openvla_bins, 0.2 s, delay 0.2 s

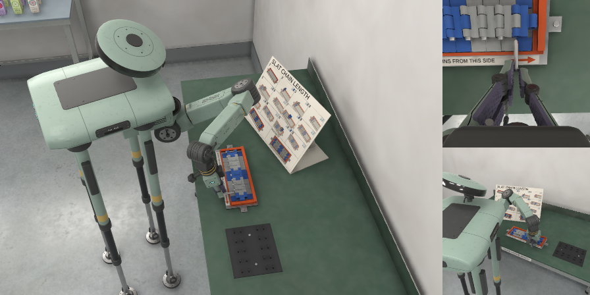R -4 171 1794, 28 63 72, 13 72 -68, 8. Base. Camera 2349, -1 -68 -73

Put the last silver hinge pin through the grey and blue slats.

128 129 129 128 128 128 0 128 128 128
